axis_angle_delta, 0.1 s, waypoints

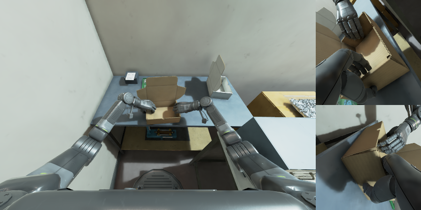R 538 -148 27, 47 26 -84, -22 96 17, 4, tips 15 41 121, 22 60 124, 4 60 124, -12 60 122, -29 62 109. L 519 68 42, 21 -6 -98, -10 99 -8, 34, tips 14 -24 123, 21 -72 124, 4 -72 124, -12 -76 122, -27 -77 109. Base. Head 0 50. Camera 67 1 664, 64 0 -77, 0 -100 0

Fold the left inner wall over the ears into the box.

right position: 0.0 0.0 -0.4; rotation: 0.92 0.30 0.24 0.5; gripper: 0.0; thumb: 0.2 2.0 -0.9; index: -0.1 -1.3 -0.6; middle: 0.0 -0.4 -0.1; ring: 0.0 -0.5 -0.2; little: 0.1 -0.2 0.0
left position: 0.2 0.2 -1.2; rotation: -0.14 -0.99 0.01 3.6; gripper: 2.0; thumb: 0.2 -1.5 -0.3; index: 0.0 0.3 0.0; middle: 0.0 0.0 0.0; ring: 0.0 0.1 0.0; little: 0.0 0.1 0.0
base: 0.1 0.0 0.0
head: -0.3 0.0
